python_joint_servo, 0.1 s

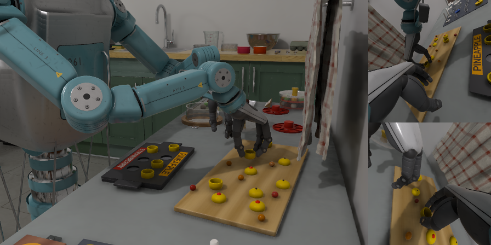R joints 58 2 -48 71 32 -66 4, 602 31 46, 1 0 -100, 76 65 0, 24, tips 16 27 124, 21 67 125, 4 64 125. L joints 42 33 -40 112 41 -75 11, 506 125 63, -1 0 -100, -79 61 0, 51, tips 15 -14 124, 21 -80 125, 4 -80 125. Torso joints 234. Base. Camera 724 -769 346, -33 90 -27, 94 35 -1
right.servo_j([1.017, 0.038, -0.831, 1.238, 0.561, -1.152, 0.074])
right.gripper.move(0.024)
right.move_thumb(0.016, 0.027, 0.124)
right.move_index(0.021, 0.067, 0.125)
right.move_middle(0.004, 0.064, 0.125)
left.servo_j([0.737, 0.575, -0.704, 1.957, 0.710, -1.306, 0.196])
left.gripper.move(0.051)
left.move_thumb(0.015, -0.014, 0.124)
left.move_index(0.021, -0.080, 0.125)
left.move_middle(0.004, -0.080, 0.125)
torso.move(0.234)
base.move(0.000, 0.000, 0.000)

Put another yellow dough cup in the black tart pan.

right.servo_j([0.954, 0.109, -0.836, 1.443, 0.565, -1.241, 0.105])
right.gripper.move(0.020)
right.move_thumb(0.015, 0.028, 0.124)
right.move_index(0.021, 0.066, 0.124)
right.move_middle(0.004, 0.063, 0.125)
left.servo_j([0.804, 0.554, -0.688, 1.803, 0.758, -1.262, 0.111])
left.move_thumb(0.015, -0.013, 0.124)
